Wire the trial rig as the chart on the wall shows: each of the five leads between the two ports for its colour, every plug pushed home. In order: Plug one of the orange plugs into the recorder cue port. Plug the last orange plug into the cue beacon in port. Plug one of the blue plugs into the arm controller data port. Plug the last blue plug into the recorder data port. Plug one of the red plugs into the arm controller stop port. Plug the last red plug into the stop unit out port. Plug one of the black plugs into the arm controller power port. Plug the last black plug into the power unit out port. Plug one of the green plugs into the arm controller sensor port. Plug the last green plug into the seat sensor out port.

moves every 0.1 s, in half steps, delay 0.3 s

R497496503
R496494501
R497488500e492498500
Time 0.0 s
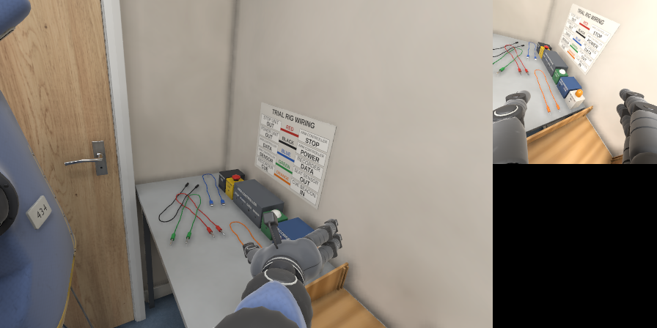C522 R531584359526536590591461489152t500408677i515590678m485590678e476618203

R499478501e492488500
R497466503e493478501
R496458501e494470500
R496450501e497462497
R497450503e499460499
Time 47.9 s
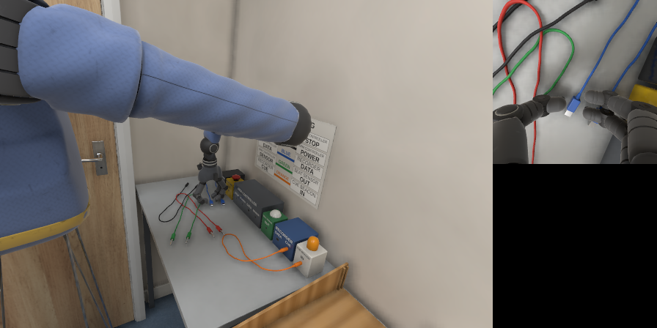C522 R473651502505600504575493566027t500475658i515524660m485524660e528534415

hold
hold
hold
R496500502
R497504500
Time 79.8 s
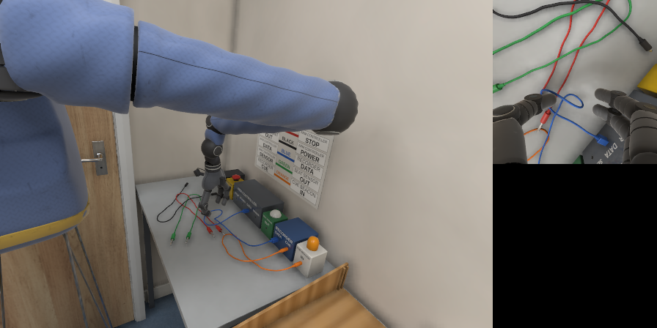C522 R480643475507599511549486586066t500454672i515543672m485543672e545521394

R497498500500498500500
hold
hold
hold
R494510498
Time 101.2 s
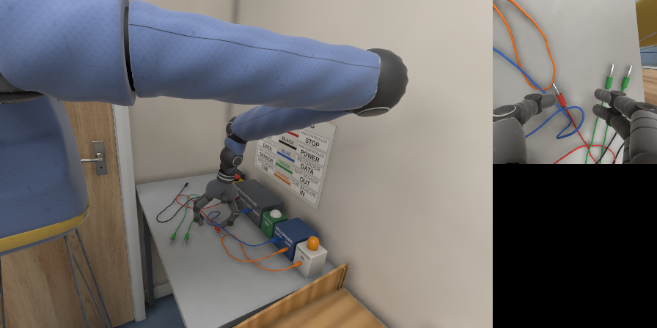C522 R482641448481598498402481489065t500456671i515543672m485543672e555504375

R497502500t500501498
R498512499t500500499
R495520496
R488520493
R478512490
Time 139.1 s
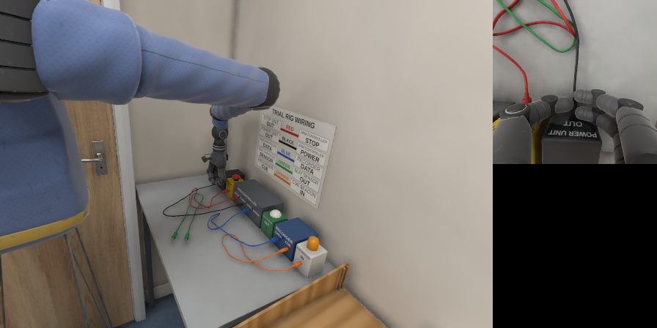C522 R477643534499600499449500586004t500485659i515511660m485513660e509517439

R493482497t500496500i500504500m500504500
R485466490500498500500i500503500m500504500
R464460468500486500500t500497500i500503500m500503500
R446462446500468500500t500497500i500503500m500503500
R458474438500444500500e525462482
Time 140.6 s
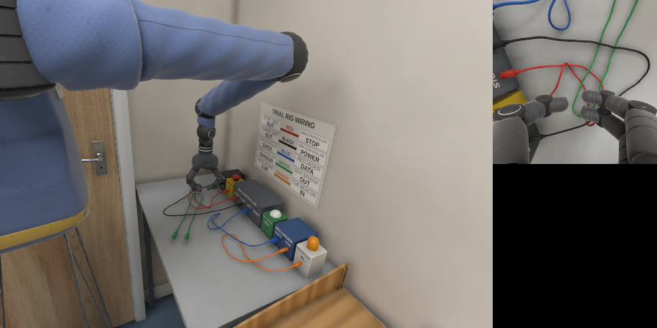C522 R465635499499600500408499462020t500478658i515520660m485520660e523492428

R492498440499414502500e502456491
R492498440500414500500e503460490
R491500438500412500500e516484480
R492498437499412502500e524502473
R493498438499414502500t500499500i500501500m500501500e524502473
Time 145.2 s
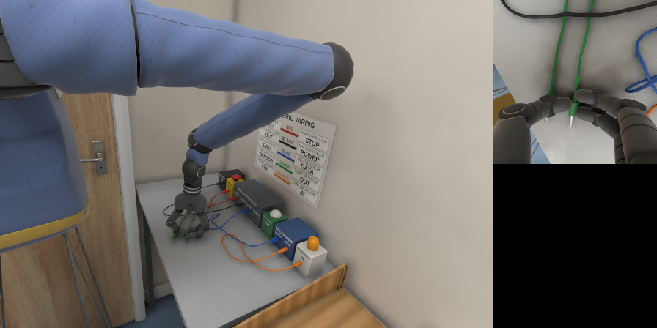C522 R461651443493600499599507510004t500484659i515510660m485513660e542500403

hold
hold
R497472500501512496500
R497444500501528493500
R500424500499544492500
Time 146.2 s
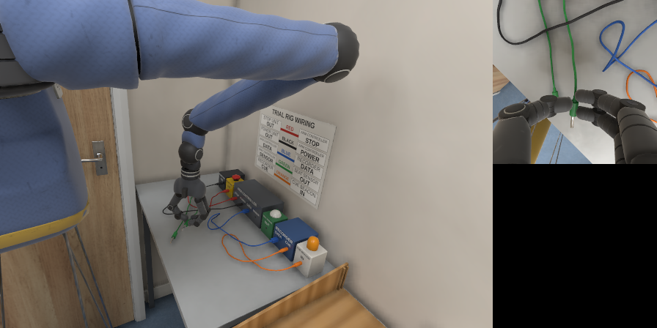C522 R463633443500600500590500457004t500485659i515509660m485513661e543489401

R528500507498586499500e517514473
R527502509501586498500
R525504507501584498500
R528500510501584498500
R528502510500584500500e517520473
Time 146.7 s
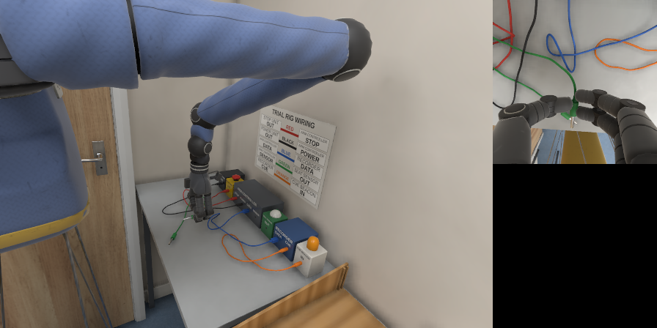C522 R471632445500600500529500404004t500485659i515509660m485513661e547491394

R528502510500584500500
R528502510501584498500
R528502507500586497500
R528500507500586500500e511514473
R528502510500584500500e513514474
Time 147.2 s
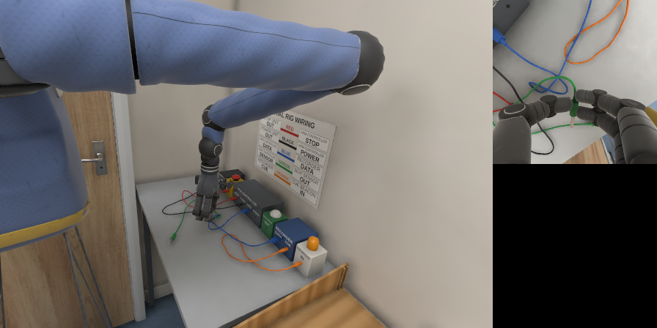C522 R479633448500600500458500409004t500485659i515509660m485513661e551497387

R528502510500584500500e510518475
R527500509501584498500
R527500509501584498500
R529502508500584500500
R529502508500586500500e506518479
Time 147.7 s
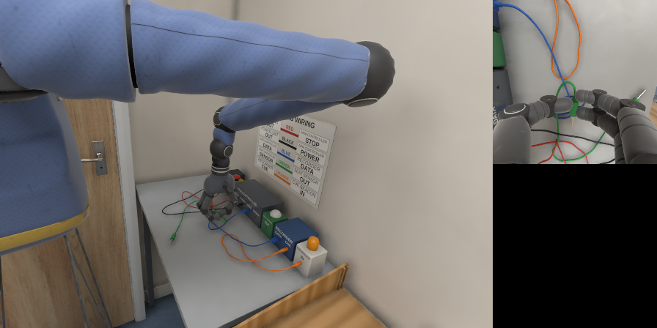C522 R488634450500600500403500476004t500485659i515509660m485513661e554501380

R528504510500586500500
R531504512501584498500
R537510515501582498500
R546522519500578500500e503528484
R552532524500568500500
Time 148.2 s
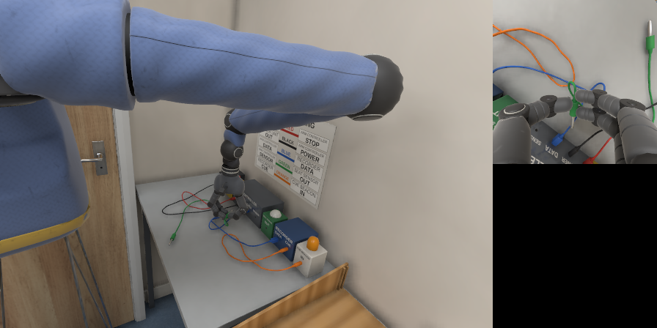C522 R498636453500600500416500555004t500485659i515509660m485513661e556507374

R547530525501540498500
R532528518
R514512511
R502502504
hold
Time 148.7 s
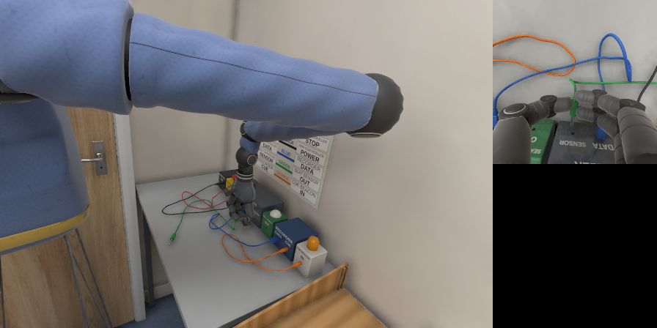C522 R510644459500600500445500584004t500485659i515509660m485513661e556514372

hold
hold
hold
R496498499500502500500
hold
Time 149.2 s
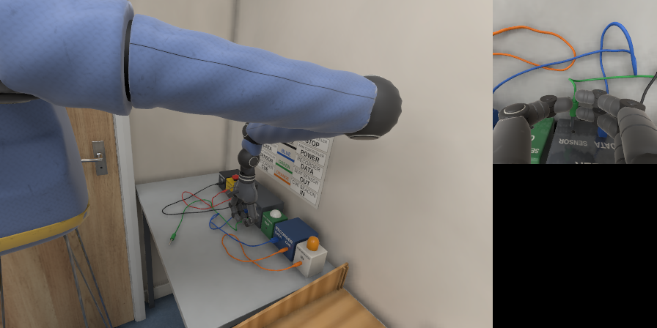C522 R510644459501600500445500583004t500485659i515509660m485513661e556514372

hold
R497498500
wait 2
R497498503500500497500
R497496507502500494500
R498494509503502493500
R502496507
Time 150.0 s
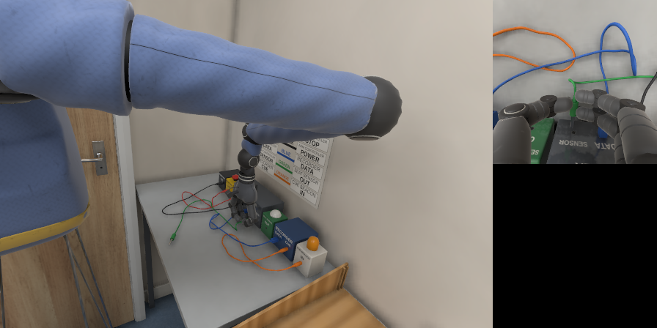C522 R510644459501600500445500584004t500485659i515509660m485513661e556515373

R506498505501500498500
R508498506
R506498505
R505498507
R506496505
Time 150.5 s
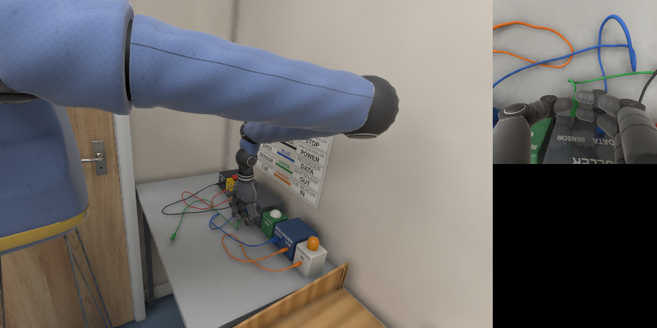C522 R511644461504600502446500584004t500485659i515509660m485513661e555514374

R506496505
R506498505
R508498506
R509496508
R511498509
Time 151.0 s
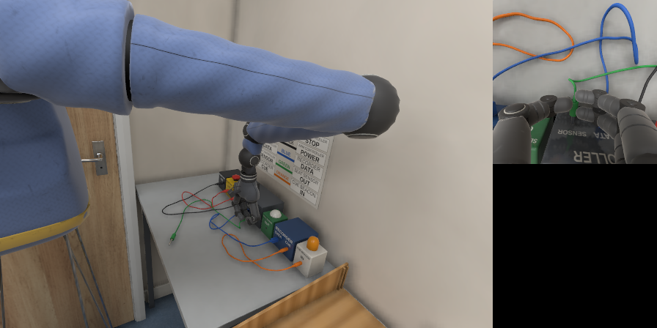C522 R513644462504600502446500584004t500485659i515509660m485513661e555514374

R509498508
R509496508e499494504
R512496510
R516496513
R517498511
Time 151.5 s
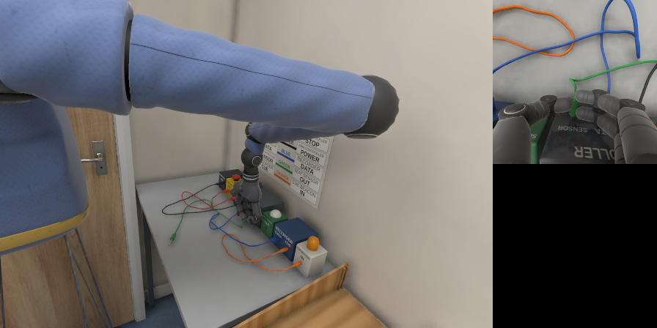C522 R515644463504600502446500584004t500485659i515509660m485513661e555514374

R512498510
R512496510
R514496511
R497498500
hold
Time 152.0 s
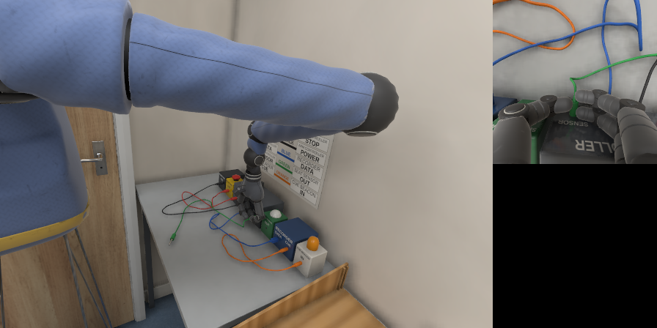C522 R517644464504600502446500584004t500485659i515509660m485513661e555513374

hold
hold
hold
hold
R497496500
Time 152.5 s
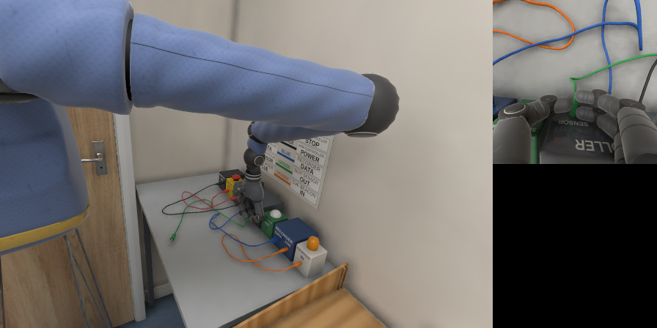C522 R517644464504600502446500584004t500485659i515509660m485513661e555514374

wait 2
Rt500516490
Rt500513493i500492495m500488494
Rt500505497i500499498m500496497
Rt500500499i500504500m500501499
Ri500505500
Rt500499500i500505500
R497496500t500496500i500505500m500503499
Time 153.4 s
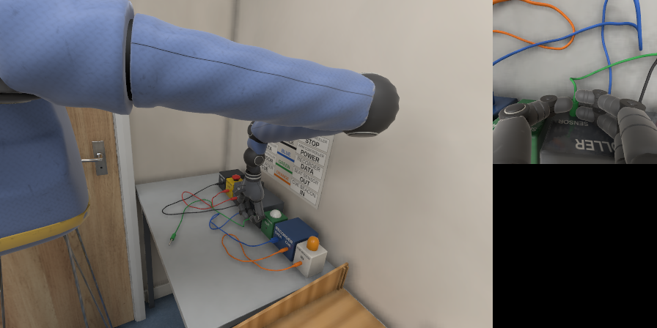C522 R517644464504600502446500584005t500485659i515510660m485514661e555514374

R494484498t500495500i500504500m500505500
R485468493500498500500i500503500
R458458479498488499500t500497500i500503500m500503500
R435460466498472499500i500503500m500502500e502472501
R433474469497446500500
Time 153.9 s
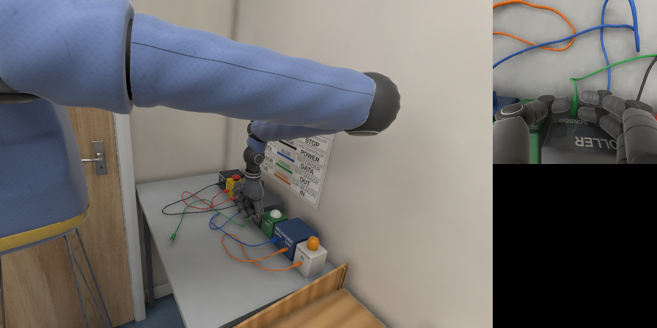C522 R515639463504600503444500583016t500480658i515518660m485518660e556512373

R441488478496426499500
R449496484496416499500
R454500486494414501500t500499500m500501500e492482522
R456500485494416501500
R454498486496416499500
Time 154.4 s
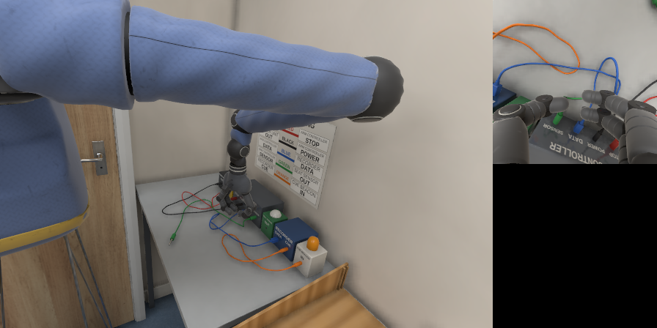C522 R500635457504600503410503543019t500479658i515520660m485520660e555506376

R456500485496416499500
R457498486497416500500i500501500
R454498486497414500500
R454498486497416500500e489478530
R454500486497416500500e488478531
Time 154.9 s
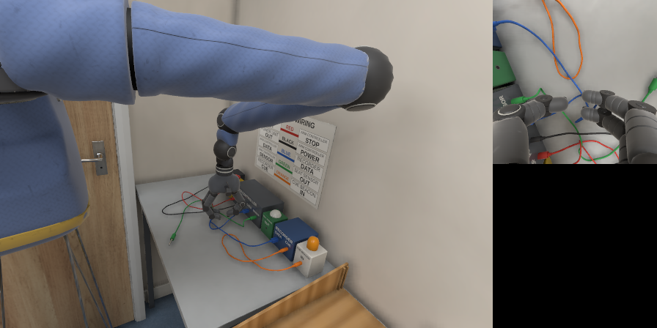C522 R487635452503600502410503456020t500478658i515520660m485521660e553502383

R454500486497416500500t500499500m500501500e487486528
R453500485497414500500
R456498485497414500500
R457498486497416500500
R456498488497416500500i500501500e485488529
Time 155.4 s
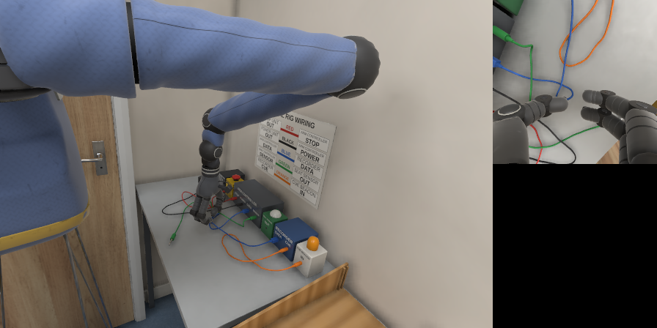C522 R476636449502600501464502407021t500477658i515521660m485521660e549497392

R454500486497416500500e483486530
R453500485499414502500e483488530
R454498486499414502500e480490531
R454498486499416502500t500499500m500501500e482488529
R456500485499416502500
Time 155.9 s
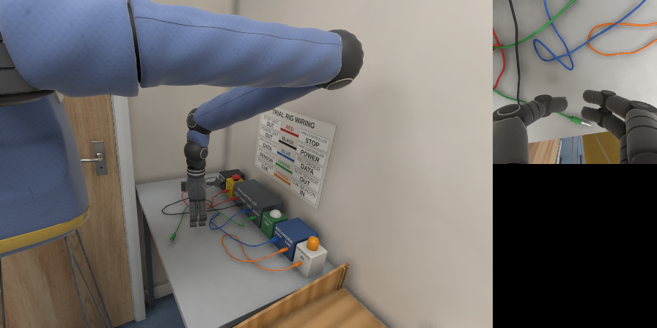C522 R465636445501600500544500410022t500477658i515522660m485521660e543493401

R458496489500416500500
R454508484497416500500
R457510486499422502500
R469522490499444502500e485512521
R481530495500466500500
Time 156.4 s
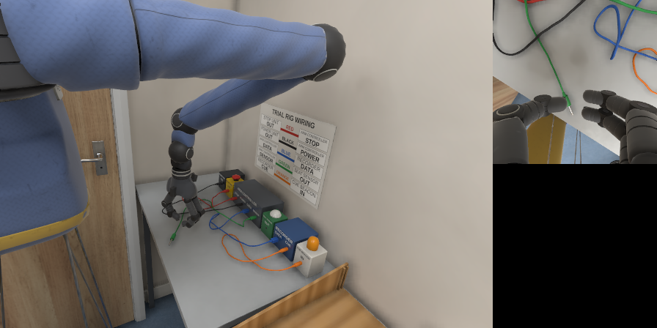C522 R453637441501600500596499470023t500476658i515522660m485522660e536491411

R491520498500486500500
hold
R497496500500500500500
hold
hold
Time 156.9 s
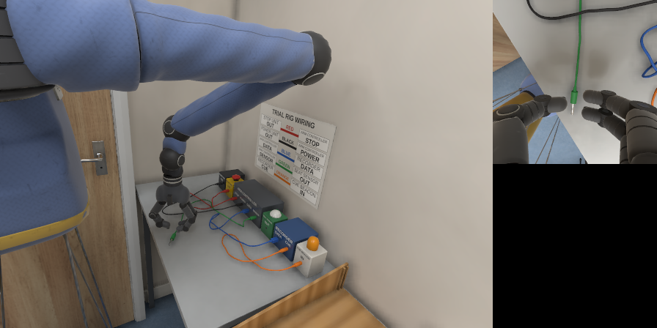C522 R449642440500600500600500500023t500476658i515522660m485522660e533495416

hold
R498520506500498500500t500502499i500498499m500499499
R500538510500494500500t500503499i500497499m500497499
R499538507t500501500i500499500m500499500
R499528502t500503499i500498499m500498499
R497514497t500500501i500501500m500500501
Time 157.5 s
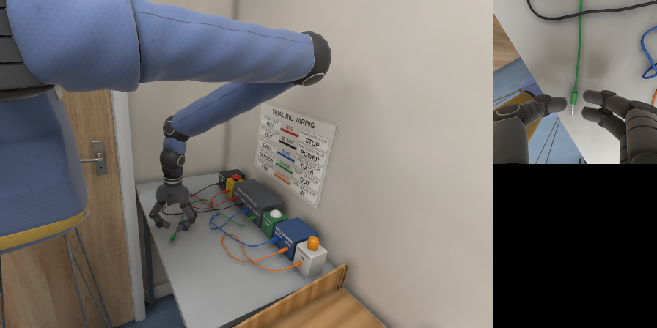C522 R448645440500600500600500501022t500477658i515521660m485522660e533498416

hold
hold
hold
Rt500499500
R499502502
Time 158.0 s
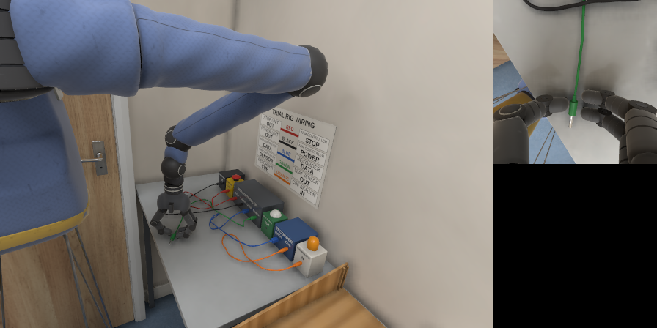C522 R449650441500600500600500503020t500479658i515521660m485521660e533502417

R497506500
R497506500
R497504500
R497506500
R497506500
R497498500
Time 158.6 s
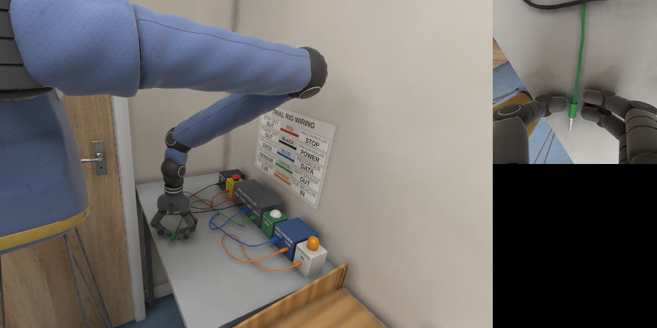C522 R449652441500600500600500503020t500478658i515521660m485521660e533503417

hold
R497498500
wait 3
R496496499
R497492497t500504501i500496501m500496500
Rt500505500m500495499
Rt500505500i500495500m500495500
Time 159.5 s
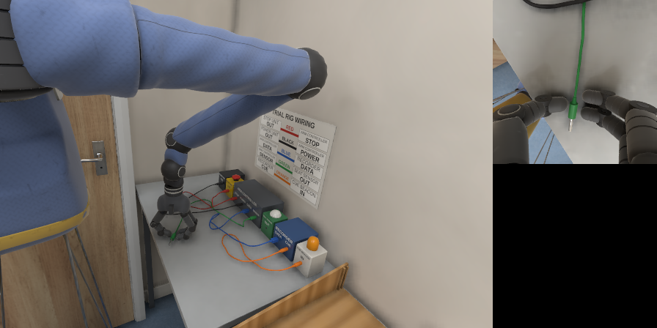C522 R449652441500600500600500503020t500478658i515521660m485521660e533503417

Rt500504500i500494500m500495500
Rt500503500i500495500m500495500
Rt500503500i500495500m500495500
Rt500498500i500495500m500500499
Ri500495500m500501500
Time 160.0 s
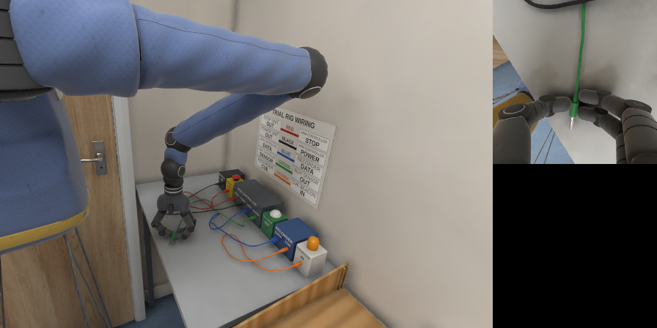C522 R449651441500600500600500503007t500484659i515513660m485513660e533503416

Ri500494499
Rt500501499i500499499m500499500
Rt500505498i500498498m500497499
hold
hold
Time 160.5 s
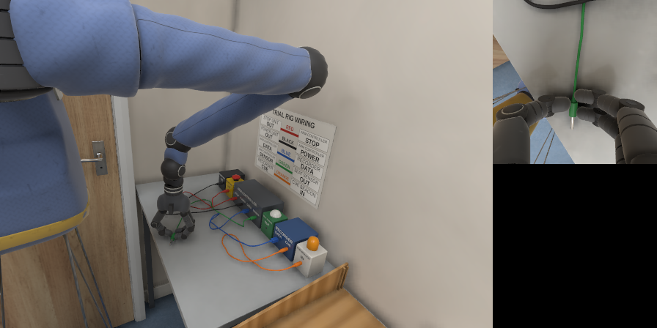C522 R449651441500600500600500503006t500482659i515508660m485513660e533503416

Rm500497499
R497484500500508500500
R497456500502522501500
R503432500500540500500t500504498i500497498m500497498
R508420496500560500500t500505498i500496498m500496498
